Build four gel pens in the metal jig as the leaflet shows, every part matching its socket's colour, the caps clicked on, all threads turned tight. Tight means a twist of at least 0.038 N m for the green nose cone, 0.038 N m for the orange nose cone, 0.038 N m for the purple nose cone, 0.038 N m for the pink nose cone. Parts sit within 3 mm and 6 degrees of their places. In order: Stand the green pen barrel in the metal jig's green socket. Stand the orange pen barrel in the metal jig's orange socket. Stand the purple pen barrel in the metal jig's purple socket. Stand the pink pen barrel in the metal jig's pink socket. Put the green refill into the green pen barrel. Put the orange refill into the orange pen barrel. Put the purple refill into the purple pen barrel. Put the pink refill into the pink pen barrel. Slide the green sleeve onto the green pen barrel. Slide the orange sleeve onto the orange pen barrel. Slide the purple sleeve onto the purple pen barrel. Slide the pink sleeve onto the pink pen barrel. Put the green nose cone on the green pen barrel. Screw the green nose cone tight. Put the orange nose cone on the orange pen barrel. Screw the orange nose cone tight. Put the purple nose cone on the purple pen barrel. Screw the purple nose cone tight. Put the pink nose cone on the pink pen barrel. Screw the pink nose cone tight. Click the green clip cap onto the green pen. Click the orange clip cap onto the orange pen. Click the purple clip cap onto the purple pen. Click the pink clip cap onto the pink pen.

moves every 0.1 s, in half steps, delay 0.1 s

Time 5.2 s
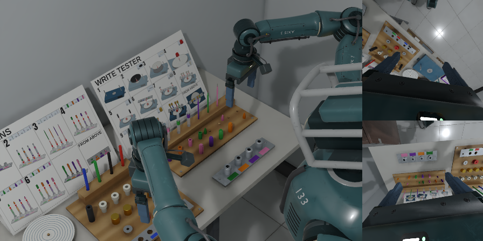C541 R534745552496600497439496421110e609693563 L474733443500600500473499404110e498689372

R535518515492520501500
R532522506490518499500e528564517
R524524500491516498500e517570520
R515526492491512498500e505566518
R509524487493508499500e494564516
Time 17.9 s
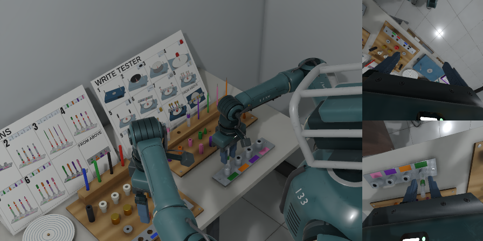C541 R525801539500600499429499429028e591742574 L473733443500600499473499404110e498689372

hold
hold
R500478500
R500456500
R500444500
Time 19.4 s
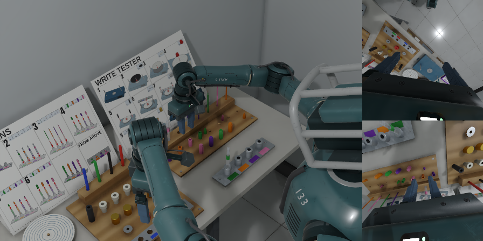C541 R489782555500600499428499430028e563741568 L473733443500600499473499404110e498689373

R400514545
R413516539
R433514529502500501500
R463508518
R488504508
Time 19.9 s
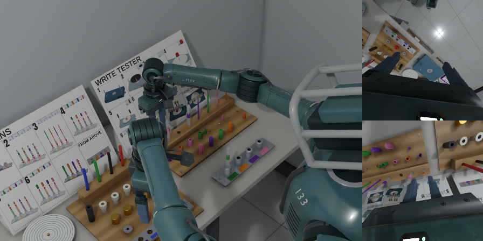C541 R467785565500600499428499430028e542738555 L473733443500600499473499404110e498689373

hold
R499502502
hold
hold
hold
R500520500
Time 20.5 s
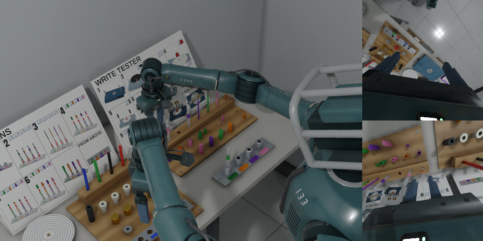C541 R466785565500600499428499430028e540738553 L473733443500600499473499404110e498689373

R500542500
R500558500
R500562500
R498554499
R498542499
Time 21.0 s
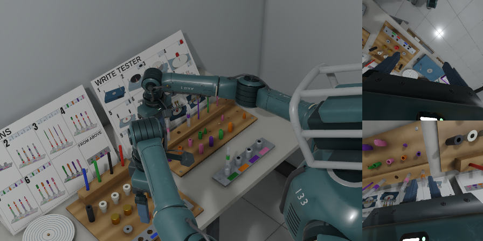C541 R466796565500600499428499430028e540742553 L473733443500600499473499404110e498689373

R500524500
hold
hold
R500498500500500500479
hold
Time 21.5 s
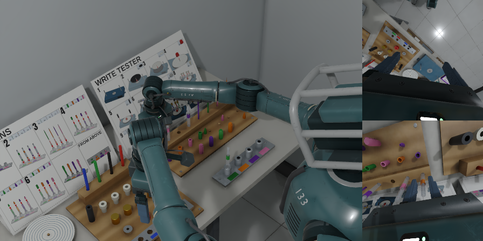C541 R466802565500600500428499430028e540745552 L474733443500600499473499404110e498689373

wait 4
R500500500500500500497
R500500500500500500497
R500500500500500500497
R500500500500500500497
R500500500500500500497
R500500500500500500497
R500500500500500500497
R500500500500500500497
R500500500500500500497
R500500500500500500497
R500494500500500500497
R500462500500500500497
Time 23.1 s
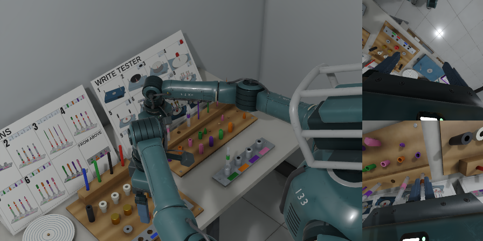C541 R466802565500600500428499430010e540745552 L473733443500600499473499404110e498689373

R506430500500500500497
R533430492500500500497
R564448484500500500497
R587470483500500500497
R595482479498500499497
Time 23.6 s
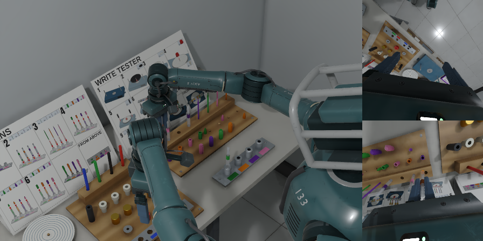C541 R473788563499600500429499430010e548741559 L473733443500600500473499404110e498689373

R600488476
R599492475
R598494476
R600496476498500499497
R600500476498500499497
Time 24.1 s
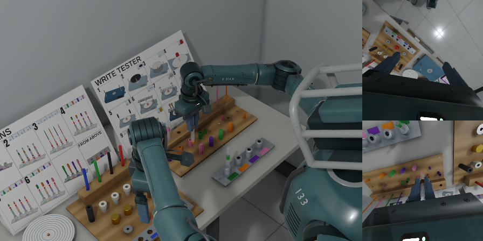C541 R499784557499600499429499430010e572741571 L473733443500600500473499404110e498689373

R600502476498500499497
R598504476498500499497
R595506477498500499497
R581508480498500499497
R564508484498500499497
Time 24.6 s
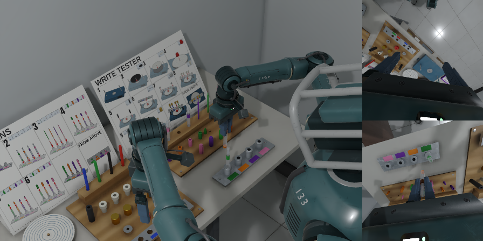C541 R525784551499600499429499430010e596736575 L474733443500600500473499404110e498689373

R535506491500500497497
R512502495500500497497
R501500498500500500497
R500500500500500500497
R500500500500500500497
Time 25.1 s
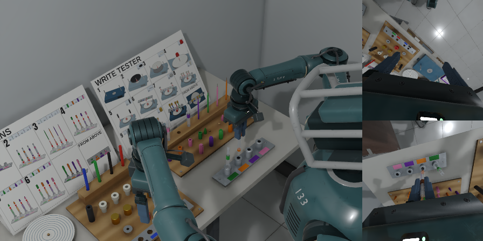C541 R534785548500600499429500430010e605733574 L473733443500600499473499404110e498689373

R499500502500500500497
R499500502500500500497
R500500500500500500497
R500500500500500500497
R500500500500500500497
R500500500500500500497
R501502498500500500497
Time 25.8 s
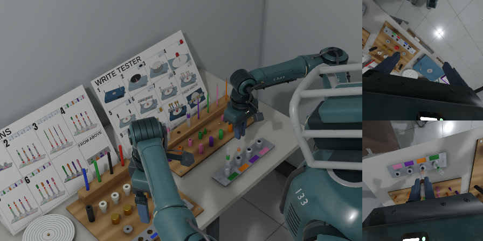C541 R534785549500600499429500430010e605733574 L473733443500600499473499404110e498689373

R501508498500500500497
R500522500500500500497
R500534500500500500497
R500536500500500500497
R498530499500500500497
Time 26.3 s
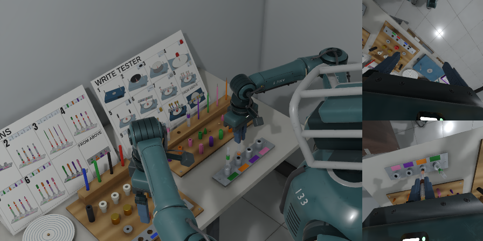C541 R534790548500600499429500430010e605733574 L473733443500600499473499404110e498689373

R500526500500500500497
R500520500500500500497
hold
R500504500
hold
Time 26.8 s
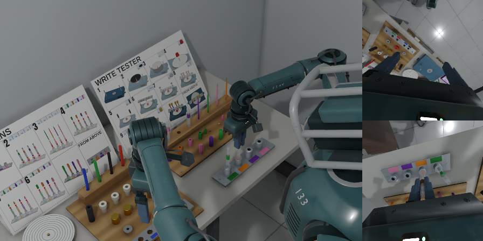C541 R534795548500600499429500430010e604734574 L474733443500600499473499404110e498689373

hold
R500512500
R500524500500500500497
R500528500
R499522502
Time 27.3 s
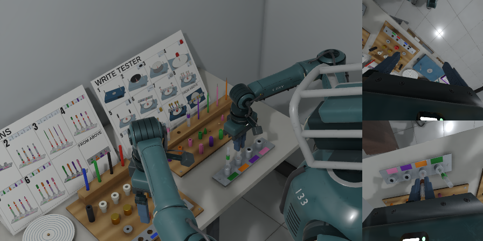C541 R534799548500600499429500430010e604735574 L473733443500600499473499404110e498689373

R500514500
hold
hold
R500502500499500502518
hold
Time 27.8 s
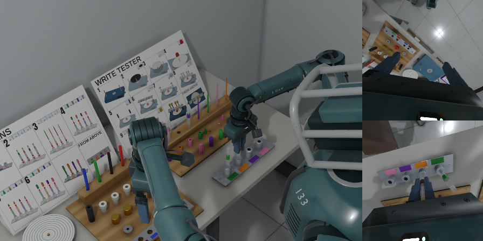C541 R534801548500600499429500430012e604735574 L474733443500600499473499404110e498689373

R500500500500500500500
hold
hold
hold
R500480500
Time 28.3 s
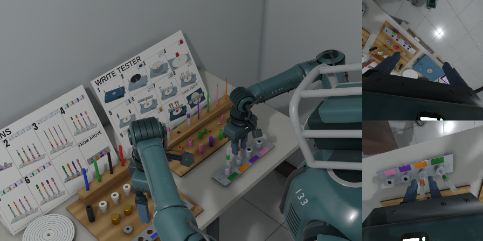C541 R534801548500600499429499430028e604735574 L473733443500600499473499404110e498689373

R500458500
R500442500
R496438505
R475448526
R452462549
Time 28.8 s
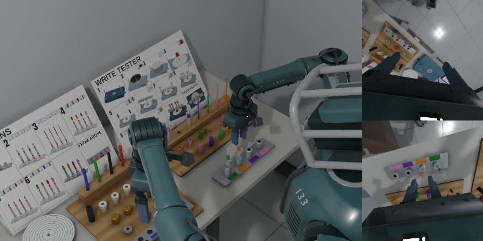C541 R533788549500600499429499430028e605733574 L474733443500600499473499404110e498689373

R439476564
R433484571
R431492573e439512500
R430494571
R430498571
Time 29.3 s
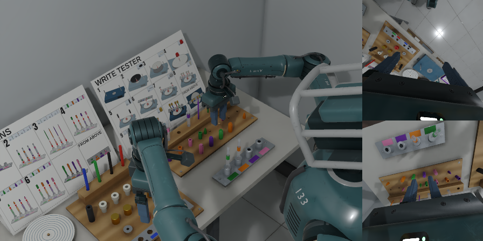C541 R516783568500600499429499430028e592737574 L474733443500600499473499404110e498689373

R428502573
R428504573
R431506570
R440508562
R455510548
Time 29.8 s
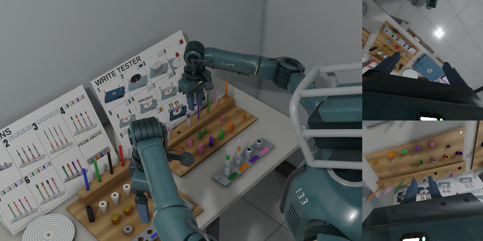C541 R498784587500600499429499430028e572740571 L473733443500600499473499404110e498689372

R476508527
R491504511
hold
hold
hold
R500520500
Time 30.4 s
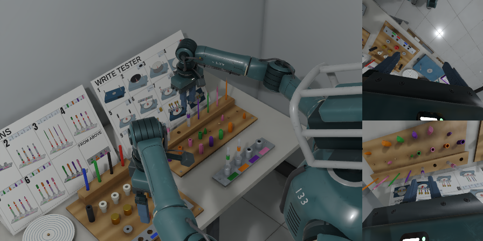C541 R493785592500600500429499430028e564740568 L474733443500600499473499404110e498689372

R500540500
R500556500
R499560502
R499554502
R500542500
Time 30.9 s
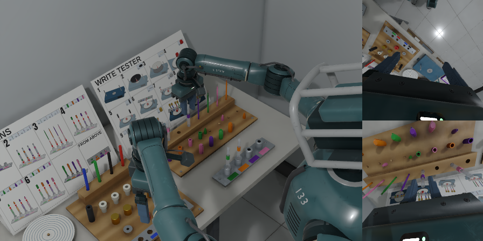C541 R493796592500600500429500430028e564743568 L474733443500600499473499404110e498689372

R498524499
hold
hold
R500498500500500500479
hold
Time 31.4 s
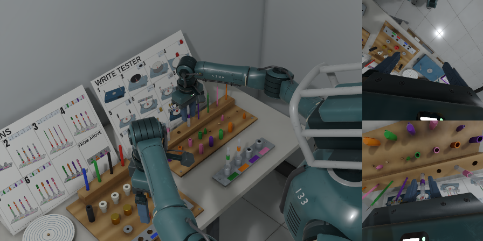C541 R493802592500600500429500430028e564746568 L473733443500600499473499404110e498689372

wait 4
R500500500500500500497
R500500500500500500497
R500500500500500500497
R500500500500500500497
R500500500500500500497
R500500500500500500497
R500500500500500500497
R500500500500500500497
R500500500500500500497
R500500500500500500497
R500494500500500500497
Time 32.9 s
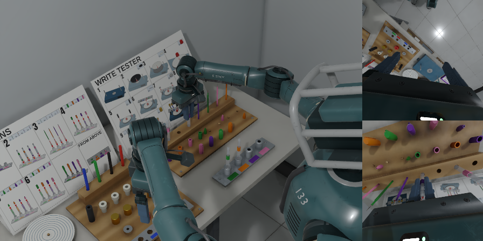C541 R493802592500600500429500430010e564745568 L474733443500600499473499404110e498689372

R500460500500500500497
R505428497500500500497
R530428481500500500497
R558450463500500500497
R576470452498500499497
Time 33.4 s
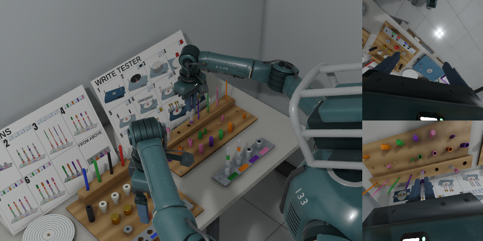C541 R497789589499600500429500430010e567742570 L473733443500600499473499404110e498689372

R584480446
R587488443
R590492443
R590496443
R587500443
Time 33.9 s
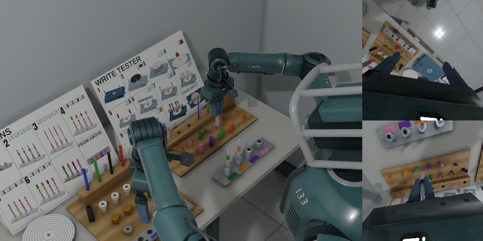C541 R520784574500600500429500430010e592737574 L474733443500600499473499404110e498689372

R588502442
R587504443
R575508451
R557512462
R533508478
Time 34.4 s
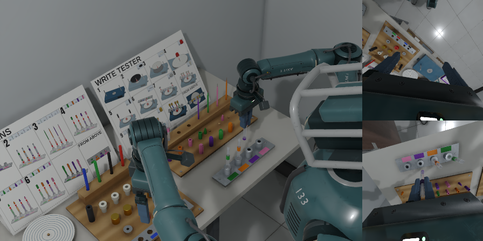C541 R541784560500600499429499430010e614728572 L474733443500600499473499404110e498689372

R511502494500500500497
R500500500500500500497
R500500500498500499497
R500500500498500499497
R500500500500500500497
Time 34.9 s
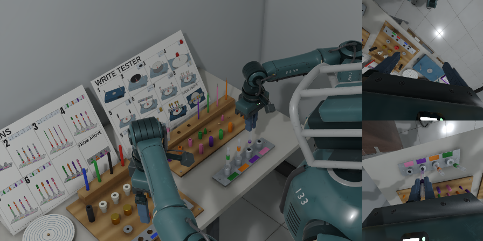C541 R544785558500600499429499430010e617725571 L473733443500600499473499404110e498689372

R500500500500500500497
R500500500500500500497
R500500500500500500497
R500500500500500500497
R499502502500500500497
R499502502500500500497
R499506502500500500497
R499520502502500501497
R498534499500500500497
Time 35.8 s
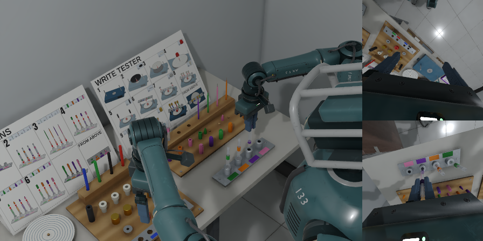C541 R543786558500600499429499430010e617725571 L474733443500600499473499404110e498689372

R498536499500500500497
R499532502500500500497
R500526500500500500497
R500520500500500500497
hold
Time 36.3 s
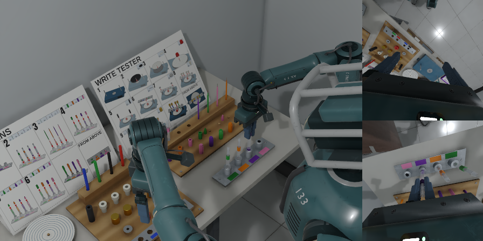C541 R543794558500600499429500430010e616726571 L474733443500600499473499404110e498689372

R500504500
hold
hold
R500512500
R500524500
R500528500
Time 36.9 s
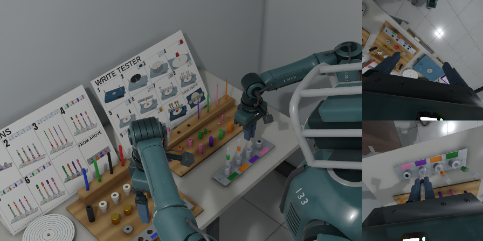C541 R543796558500600499429499430010e616726571 L474733443500600499473499404110e498689372

R500524500
R500514500
hold
hold
R500502500500500500518
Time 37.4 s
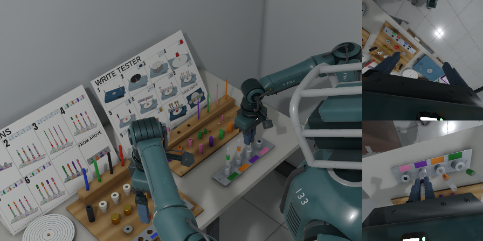C541 R544801558500600499429500430010e615727572 L474733443500600500473499404110e498689372

hold
hold
hold
hold
hold
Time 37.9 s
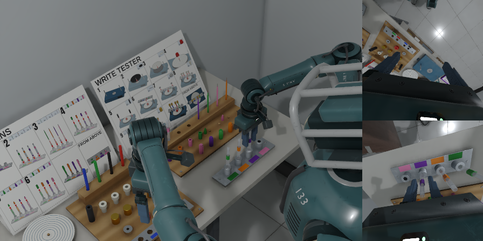C541 R544801558500600499429500430028e615727572 L474733443500600499473499404110e498689372

hold
hold
hold
hold
R500478500
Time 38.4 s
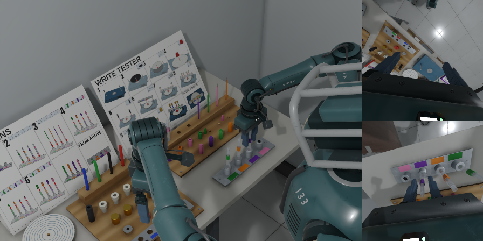C541 R544801558500600499429500430028e615727572 L474733443500600499473499404110e498689372

R500456500
R500442500
R494438500
R469440508
R440450514
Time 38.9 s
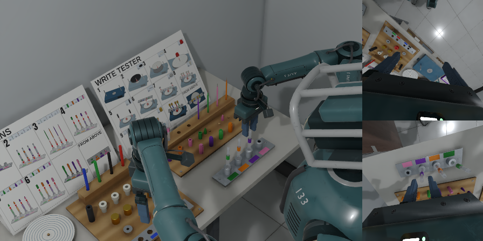C541 R542788558500600499429499430028e616726571 L474733443500600499473499404110e498689372

R418466518
R405482521e402542515
R401492522e401536507
R401494522
R401500522
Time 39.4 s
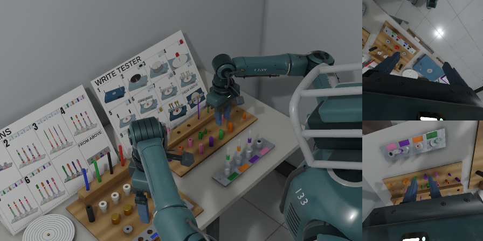C541 R519782564501600499429499430028e594736575 L473733443500600499473499404110e498689373

R398504523
R401506522
R401508522
R401510522
R404512522
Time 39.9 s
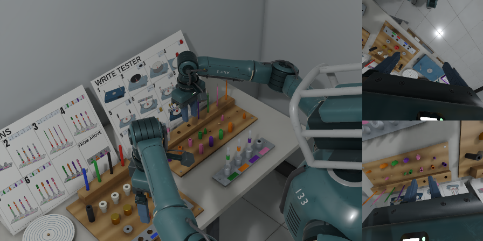C541 R492783570501600498429500430028e567741570 L474733443500600499473499404110e498689373

R416514520
R436514516
R464508511
hold
R500502503
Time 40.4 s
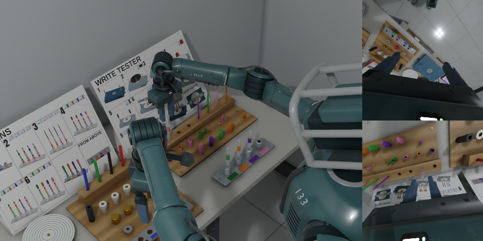C541 R475785574501600499429500430028e547739559 L473733443500600499473499404110e498689373

hold
hold
hold
R499520502
R499540502
R500556500
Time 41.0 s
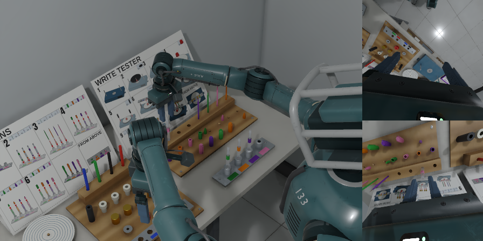C541 R475787574500600499429500430028e548740560 L474733443500600499473499404110e498689373

R500562500
R500556500
R500542500
R500522500
hold
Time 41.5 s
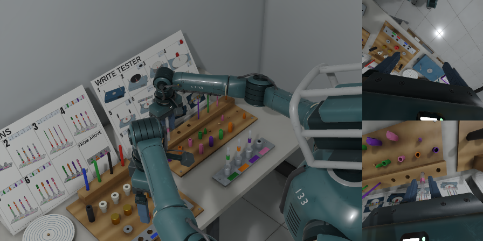C541 R475801574500600500429500430028e548746559 L473733443500600499473499404110e498689373

hold
R500498500500502500479
hold
hold
hold
